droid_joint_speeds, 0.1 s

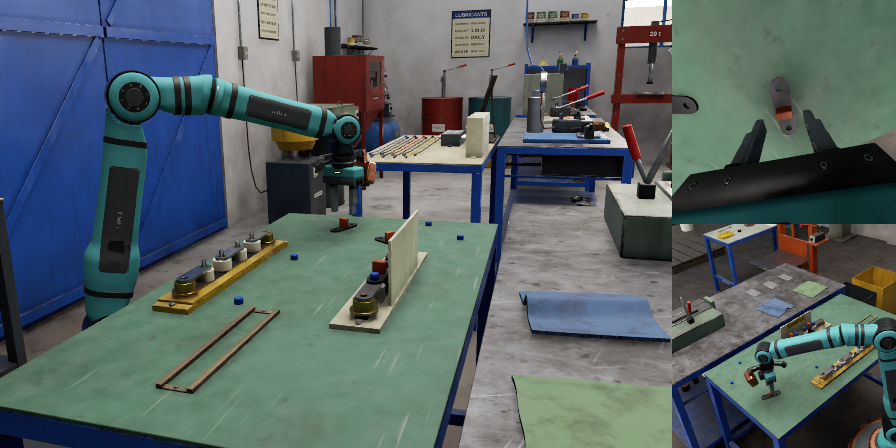R joints -46 5 100 0 74 -29, 511 460 57, 0 0 -100, -96 27 0, 53. Base. Camera 1164 -1110 429, -38 89 -24, 92 39 -2

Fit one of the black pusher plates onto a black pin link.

[0.00, 0.02, 0.09, 0.00, -0.10, 0.00, 0.52, 0.000, 0.000, 0.00]
